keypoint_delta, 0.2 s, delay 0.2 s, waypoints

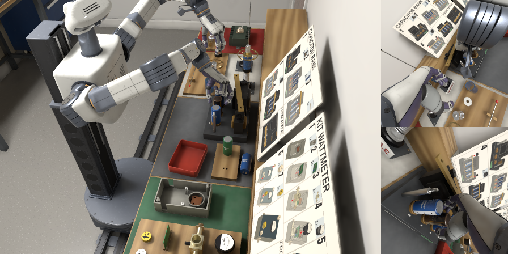R 53 884 1056, -10 86 -50, 98 0 -20, 50, tips 15 14 124, 24 79 125, 7 79 126, -10 40 66, -21 39 59. L 43 782 1293, 0 100 0, -73 0 68, 51, tips 15 -14 124, 24 -80 126, 7 -79 125, -10 -40 66, -21 -39 60. Base. Camera 986, -5 69 72, 100 7 0

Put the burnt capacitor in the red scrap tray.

R500500500509501497489501501t500505500i500495500m500495500r500500500l500500500 L500500500495499503502500497t500500500i500499500r500499499l500500500 B500500500
